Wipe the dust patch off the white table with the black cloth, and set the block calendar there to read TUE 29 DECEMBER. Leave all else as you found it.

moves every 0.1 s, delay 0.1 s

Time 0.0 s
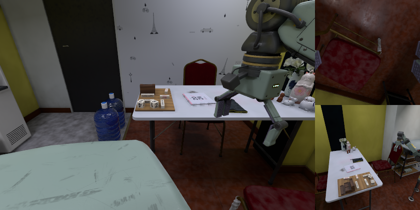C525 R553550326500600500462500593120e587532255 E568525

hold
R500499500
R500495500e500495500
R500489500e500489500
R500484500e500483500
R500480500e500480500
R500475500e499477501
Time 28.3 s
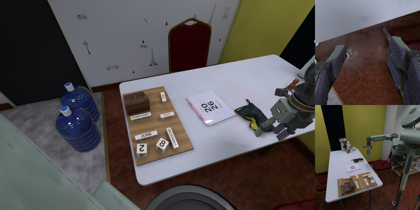C548 R598610316500600500600500497060e593545226 E533549

B472545467
B471547465
B471547465
B471548465
B471548466
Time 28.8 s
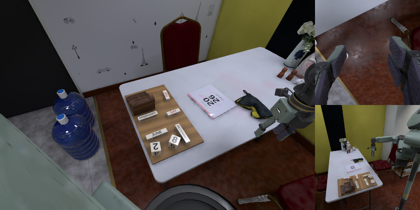C548 R598610316500600500600500497060e593545226 E533549

B471548465
B470548464
B470549464
B470549465
B470549465
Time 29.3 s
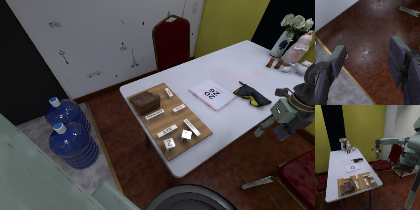C548 R598610316500600500600500497060e593545226 E533549

B470549464
B470548464
B471548464
B471548465
B471548465
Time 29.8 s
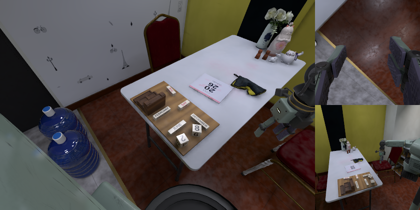C548 R598610316500600500600500497060e593545226 E533549

B471547466
B472545467
B472545467
B473544467
B474543469
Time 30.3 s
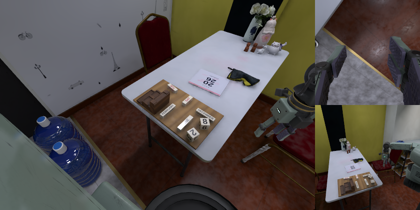C548 R598610316500600500600500497060e593545226 E533549

B474541470
B475539471
B476539471
B477538472
B478536474
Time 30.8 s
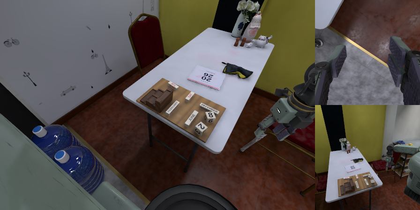C548 R598610316500600500600500497060e591545225 E533549

B478535475
B479533476
B480531477
B481529478
B483527480
